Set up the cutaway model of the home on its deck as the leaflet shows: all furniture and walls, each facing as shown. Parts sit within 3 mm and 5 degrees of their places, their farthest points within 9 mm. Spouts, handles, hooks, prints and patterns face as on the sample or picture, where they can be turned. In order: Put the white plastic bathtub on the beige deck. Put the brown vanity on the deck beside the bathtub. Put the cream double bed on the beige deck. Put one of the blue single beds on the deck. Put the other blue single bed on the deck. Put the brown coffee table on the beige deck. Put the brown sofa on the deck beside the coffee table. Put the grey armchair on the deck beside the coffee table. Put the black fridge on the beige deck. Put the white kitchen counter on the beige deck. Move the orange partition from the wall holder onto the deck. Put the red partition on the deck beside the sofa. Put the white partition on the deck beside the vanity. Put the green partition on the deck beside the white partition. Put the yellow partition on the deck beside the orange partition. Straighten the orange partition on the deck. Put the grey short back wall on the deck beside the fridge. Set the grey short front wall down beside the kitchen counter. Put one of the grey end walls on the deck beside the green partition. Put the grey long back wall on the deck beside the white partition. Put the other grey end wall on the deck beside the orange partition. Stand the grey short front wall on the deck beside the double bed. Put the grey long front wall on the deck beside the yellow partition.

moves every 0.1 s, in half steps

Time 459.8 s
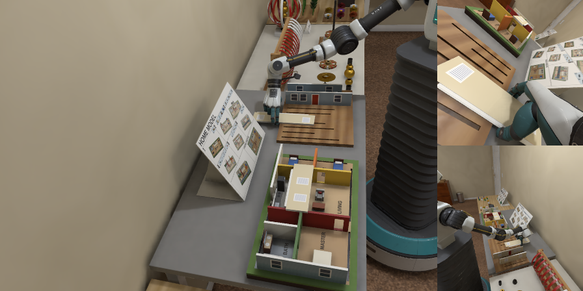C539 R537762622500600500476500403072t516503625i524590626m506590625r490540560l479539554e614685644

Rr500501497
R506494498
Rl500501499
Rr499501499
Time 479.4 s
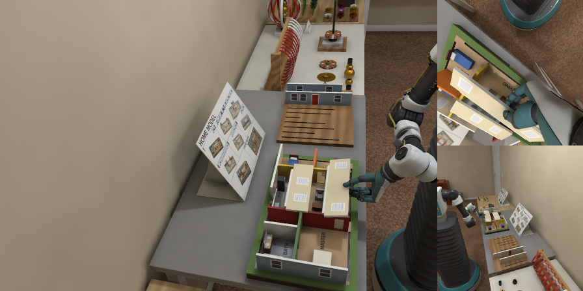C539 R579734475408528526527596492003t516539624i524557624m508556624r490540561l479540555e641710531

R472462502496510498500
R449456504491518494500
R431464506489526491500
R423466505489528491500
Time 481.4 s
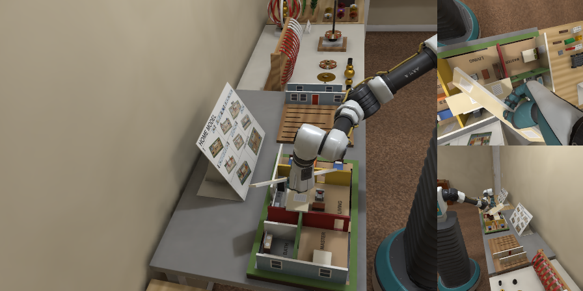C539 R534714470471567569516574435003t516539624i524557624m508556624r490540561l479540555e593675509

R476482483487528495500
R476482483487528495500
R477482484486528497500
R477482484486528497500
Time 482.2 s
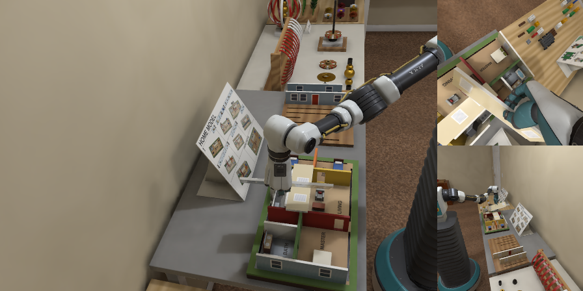C539 R524709462502581559490559420003t516539624i524557624m508556624r490540561l479540555e591665492

R483486493487528502500
R484488494485528503500
R487488495485528503500
R494492499492518503500
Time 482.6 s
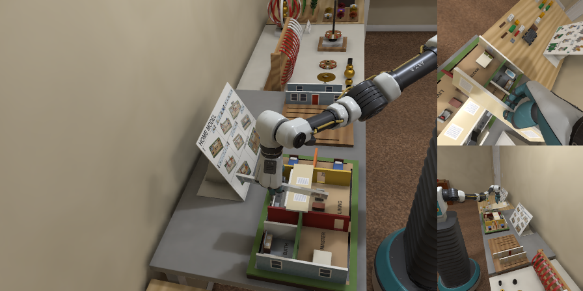C539 R520708460512586549472550418003t516539624i524557624m508556624r490540561l479540555e590661491

R501494502
hold
hold
hold
hold
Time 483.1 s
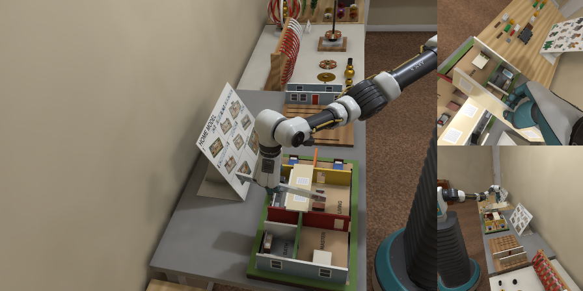C539 R519708460513587548470550419003t516539624i524557624m508556624r490540561l479540555e590660490

R501494502494512502500
R496494501488524504500
R491494501486530505500
R492494503486530505500
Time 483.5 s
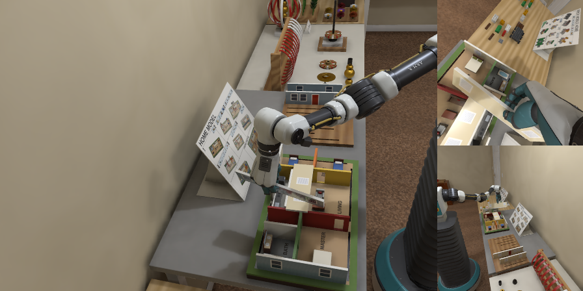C539 R518708459517590541458544421003t516539624i524557624m508556624r490540561l479540555e589661494

R492496503486528507500
R493498505487528509500
R495498503487530509500
R494496502488530508500
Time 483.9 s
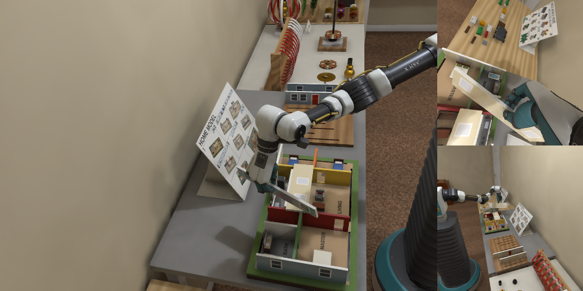C539 R515708459519594528440534427003t516539624i524557624m508556624r490540561l479540555e588664504

R494498502488530508500
R494498502490530510500
R495498503491530511500
R496498501491530511500
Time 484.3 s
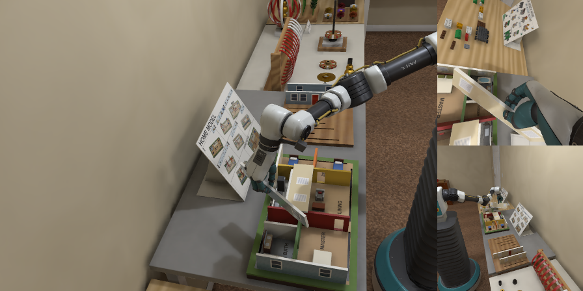C539 R513709458518597517424525440003t516539624i524557624m508556624r490540561l479540555e587664513

R496498501491528511500
R496498501491528511500
R496498501491530511500
R496498501492530513500
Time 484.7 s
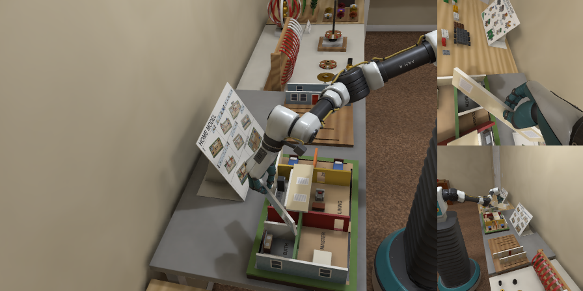C539 R511709458512599508412515455003t516539624i524557624m508556624r490540561l479540555e587664519

R496500501492530513500
R496498501495530513500
R496498501495530513500
R494500499496528512500
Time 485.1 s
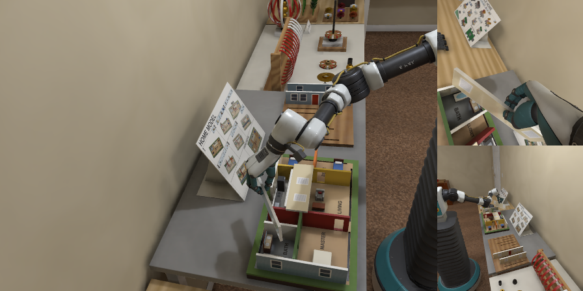C539 R509710457504600502403504475003t516539624i524557624m508556624r490540561l479540555e588666521

R494500499497530514500
R496500498497530514500
R496500498499530516500
R494500499500530514500
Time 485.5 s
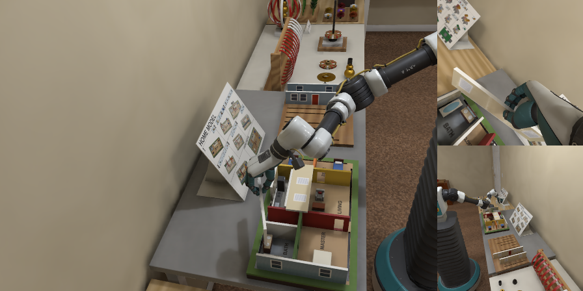C539 R507711457495600500400495496003t516539624i524557624m508556624r490540561l479540555e591673517

R494500499500530514500
R494500499500530514500
R496504498500530514500
R496512498502528513500
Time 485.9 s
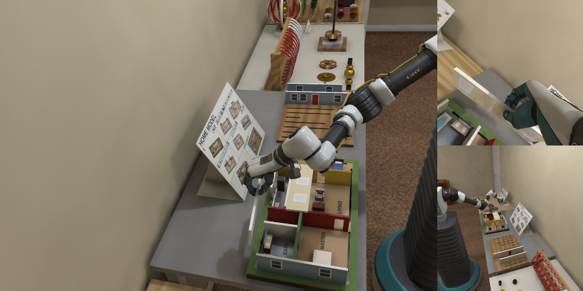C539 R505712457485599502403485517003t516539624i524557624m508556624r490540561l479540555e595678508

R498526497502520510500
R501532497502512506500
R503522501
hold
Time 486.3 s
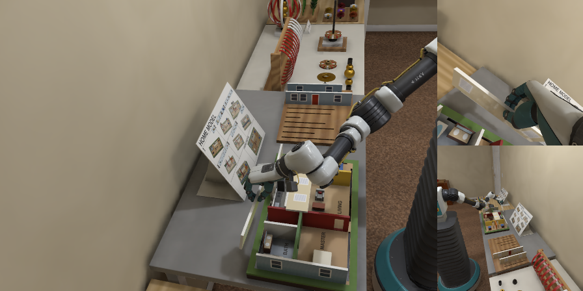C539 R504718456481598505406480527003t516539624i524557624m508556624r490540561l479540555e599681500

hold
hold
hold
R503496501
R503492501
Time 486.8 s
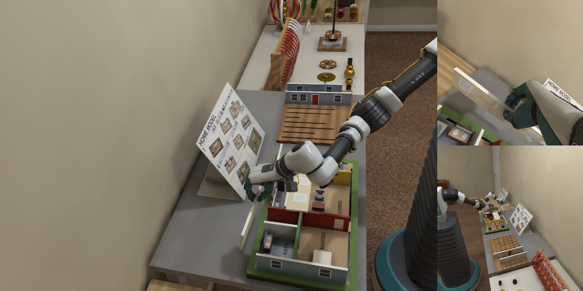C539 R504718456481598505406480527003t516539624i524557624m508556624r490540561l479540555e599681500

R503476501
R504466502
R501500504497496492500
R502550506493492483500
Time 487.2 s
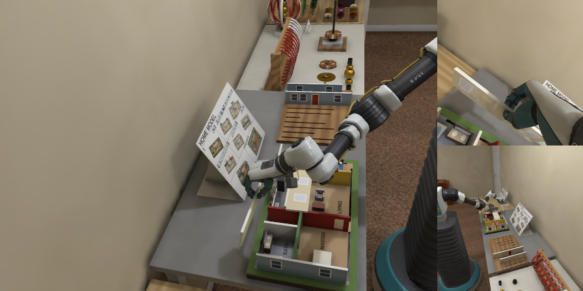C539 R504715456482598504405482526003t516539624i524557624m508556624r490540561l479540555e598680501

R499584506491492480500
R501590504493492483500
R501576502495494489500
R503552501
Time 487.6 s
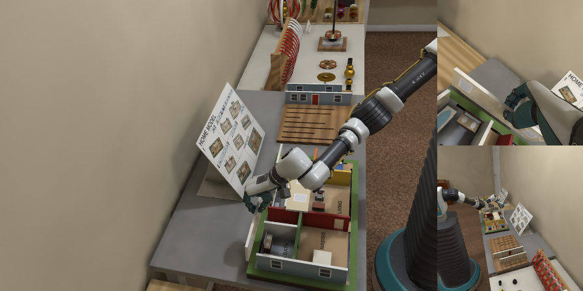C539 R503733457495600499402495521003t516539624i524557624m508556624r490540561l479540555e599681497

R506524501
R507504503
hold
hold
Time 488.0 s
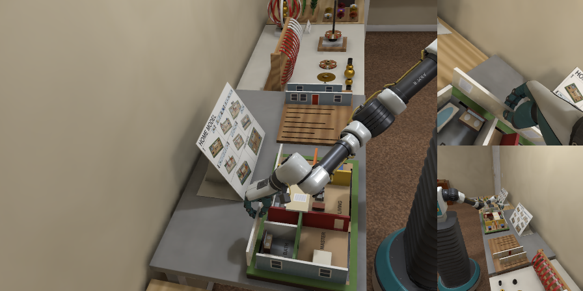C539 R504737457495600498402495521003t516539624i524557624m508556624r490540561l479540555e600681496

hold
hold
R505494504
hold
R503492505
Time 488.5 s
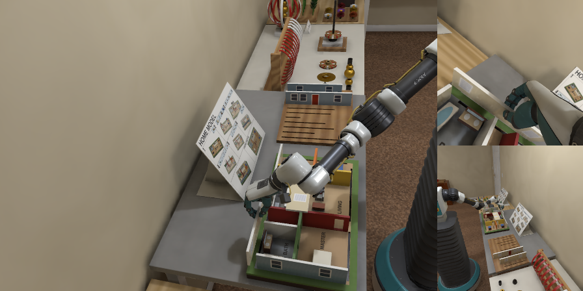C539 R504737457495600499402495521003t516539624i524557624m508556624r490540561l479540555e600682496

R504492502500500500500
R504494502
hold
hold
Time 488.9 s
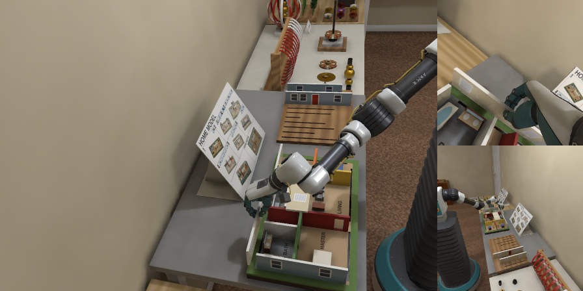C539 R504737457495600499402495521003t516539624i524557624m508556624r490540561l479540555e600681496

R515496504502500499500
R526500506505500497500
R527504508506500498500
R522506507503500498500
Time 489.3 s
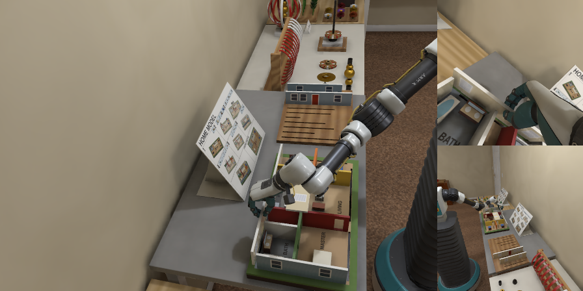C539 R507738458496600502402496521003t516539624i524557624m508556624r490540561l479540555e601683499

R514506503
R508506502
R506504501
R504504502
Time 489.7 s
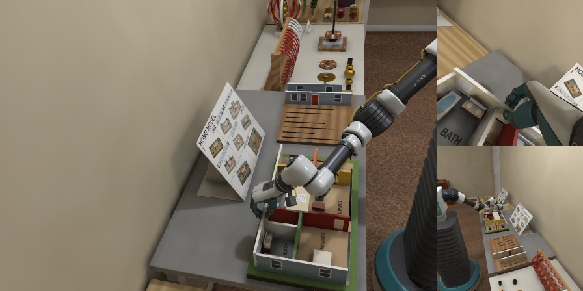C539 R509740458497600502402497521003t516539624i524557624m508556624r490540561l479540555e601684499

R503504501
R503504501
hold
hold
R504494502
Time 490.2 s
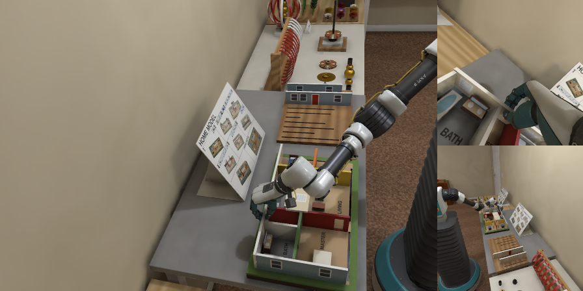C539 R508742458497600502402497521003t516539624i524557624m508556624r490540561l479540555e602684498

hold
hold
R503498501
R503500498498500501500
R503502498497500502500
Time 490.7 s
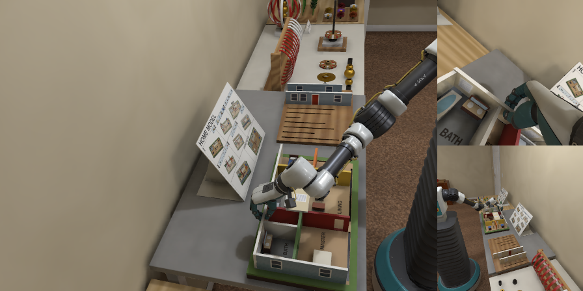C539 R508742458497600502402496521003t516539624i524557624m508556624r490540561l479540555e602684498

R504502499494498502500
R504504502
R505504504496500501500
R506508505
